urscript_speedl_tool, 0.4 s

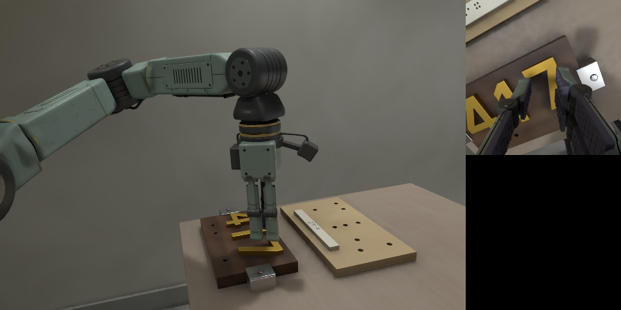R 35 252 481, 0 100 0, -24 0 -97, 27. Camera 320, -2 26 97, 100 8 0

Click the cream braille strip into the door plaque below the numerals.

speedl(in_tool([0.071, -0.105, -0.021, -0.02, 0.00, 1.29]), a=5)
rq_move(198)
